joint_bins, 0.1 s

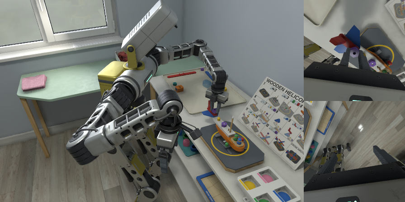R joints 130 82 -100 110 106 -115 31, 331 -399 340, 0 0 -100, 0 -100 0, 110. L joints 92 45 -101 107 89 -81 131, 425 177 133, 0 0 -100, 93 -36 0, 25. Torso joints 390. Base. Camera 476 -904 917, -30 77 -57, 94 34 -4

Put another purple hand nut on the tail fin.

128 128 128 128 128 128 128 255 128 128 128 128 128 128 128 0 128 128 128 128
